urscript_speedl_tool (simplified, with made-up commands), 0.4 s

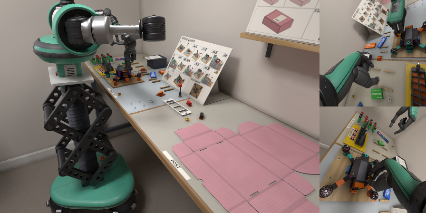R -199 401 1292, 1 100 0, -22 0 98, 5, tips 14 35 124, 24 58 125, 5 53 123, -10 41 57, -22 42 51. L -272 310 1552, 0 100 0, -92 0 39, 21, tips 15 -22 125, 15 -72 125, 6 -43 74, -10 -40 66, -22 -39 60. Base. Camera 494, 0 47 88, 100 1 0

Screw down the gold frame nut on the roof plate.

right: speedl(in_tool([0.000, -0.001, 0.000, 0.01, 0.02, 1.81]), a=5)
right: rq_move(255)
right: set_thumb([0.000, 0.000, 0.000])
right: set_index([-0.002, -0.003, -0.002])
right: set_middle([0.000, 0.000, 0.000])
right: set_ring([0.000, 0.004, -0.003])
right: set_little([0.000, 0.000, 0.000])
left: speedl(in_tool([0.000, 0.000, 0.000, 0.00, 0.00, 0.00]), a=5)
left: rq_move(198)
left: set_thumb([0.000, 0.000, 0.000])
left: set_index([0.000, 0.000, 0.000])
left: set_middle([0.000, 0.000, 0.000])
left: set_ring([0.000, 0.000, 0.000])
left: set_little([0.000, 0.000, 0.000])
set_base([0.000, 0.000, 0.000])
